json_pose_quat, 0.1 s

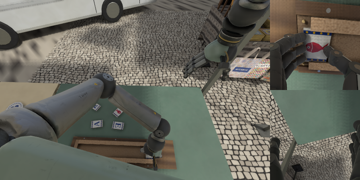R 532 -176 453, 0 0 -100, 0 100 0, 126, tips 0 -75 145, 23 74 147, 0 74 147, -23 74 147. L 277 -38 31, -1 -1 -100, -21 98 0, 30, tips 0 24 144, 23 -23 146, 0 -23 147, -23 -24 146. Base. Head 14 53. Camera 128 16 809, 58 15 -80, 24 -97 0
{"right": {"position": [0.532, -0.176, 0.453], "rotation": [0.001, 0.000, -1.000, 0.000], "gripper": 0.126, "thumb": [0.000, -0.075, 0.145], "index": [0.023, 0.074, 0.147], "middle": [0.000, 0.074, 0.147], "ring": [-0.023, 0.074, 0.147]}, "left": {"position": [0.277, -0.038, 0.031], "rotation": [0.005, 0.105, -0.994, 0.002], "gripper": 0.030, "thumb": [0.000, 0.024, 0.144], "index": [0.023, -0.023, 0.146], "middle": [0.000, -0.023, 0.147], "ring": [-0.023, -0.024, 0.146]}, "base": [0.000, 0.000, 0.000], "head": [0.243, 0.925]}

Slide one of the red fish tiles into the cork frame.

{"left": {"position": [0.277, -0.038, 0.038], "gripper": 0.040, "thumb": [0.000, 0.031, 0.144], "index": [0.023, -0.032, 0.146], "middle": [0.000, -0.032, 0.147], "ring": [-0.023, -0.032, 0.146]}, "head": [0.241, 0.925]}
